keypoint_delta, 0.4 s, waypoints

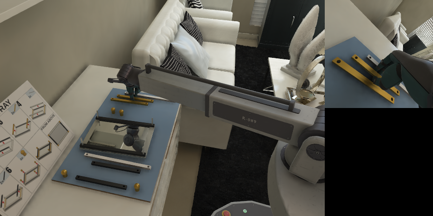R -131 815 1103, 3 100 -2, 18 2 98, 12, tips 15 33 122, 24 61 123, 7 61 123, -9 31 79, -19 32 71. Base. Camera 839, 1 63 78, 100 -2 0

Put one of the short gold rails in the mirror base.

R500500500502500512498500488t501509497i499497499m499496499r500499497l501499497 B500500500
